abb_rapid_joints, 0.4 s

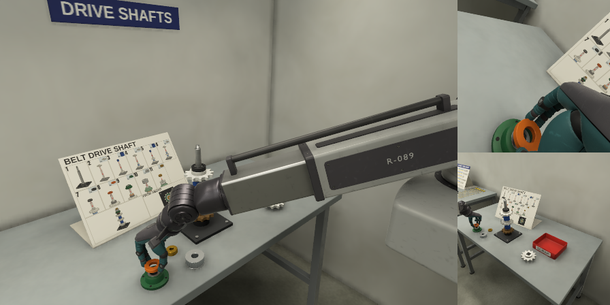R joints -52 72 153 -23 -40 38, 515 535 54, 0 -1 -100, 89 45 0, 36, tips 16 20 122, 24 70 123, 7 71 123, -8 29 64, -17 31 57. Torso joints 693. Base. Camera -82 680 560, 79 -51 -33, -55 -84 -1
MoveAbsJ [-51.6,71.8,152.5,-23.3,-40.0,38.2], vmax, fine, tool0;
g_MoveTo 36.0;
Set_thumb [15.9,19.9,121.9];
Set_index [24.5,70.5,123.3];
Set_middle [6.6,71.2,123.2];
Set_ring [-7.5,28.8,64.3];
Set_little [-16.7,30.7,56.6];
Set_torso [692.9];
Set_base [0.0,0.0,0.0];

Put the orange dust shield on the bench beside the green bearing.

MoveAbsJ [-51.5,70.4,157.8,-23.9,-38.6,39.0], vmax, fine, tool0;
g_MoveTo 20.9;
Set_thumb [18.3,43.8,114.9];
Set_index [22.3,58.3,120.9];
Set_middle [6.1,59.9,119.3];
Set_ring [-7.8,28.6,63.5];
Set_little [-16.0,30.7,57.1];
Set_base [-0.1,-0.1,0.0];
